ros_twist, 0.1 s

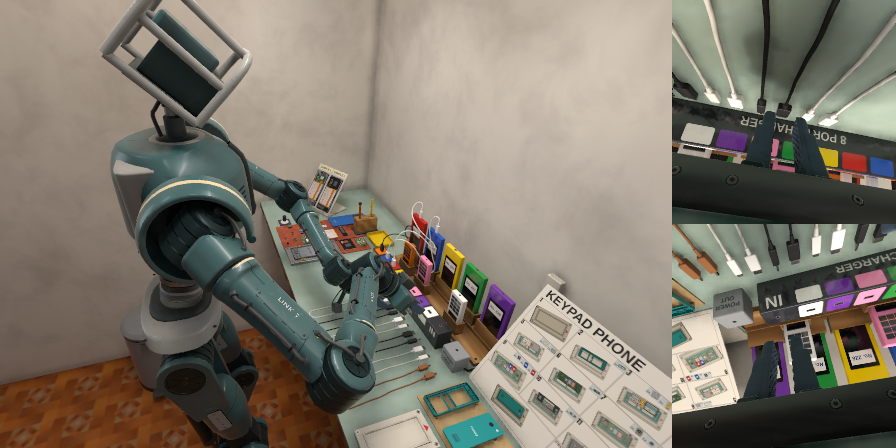R 527 -182 942, 70 -2 -71, 1 100 -1, 16. L 508 -36 834, 71 0 -71, 0 100 0, 20. Base. Camera 93 -766 1584, 29 81 -51, 95 -32 3

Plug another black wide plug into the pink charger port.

right_twist: {linear: {x: 0.000, y: 0.000, z: 0.000}, angular: {x: 0.00, y: 0.00, z: 0.00}}
right_gripper: {position: 0.016}
left_twist: {linear: {x: 0.042, y: 0.002, z: -0.047}, angular: {x: 0.00, y: 0.00, z: 0.00}}
left_gripper: {position: 0.020}
cmd_vel: {linear: {x: 0.000, y: 0.000}, angular: {z: 0.00}}
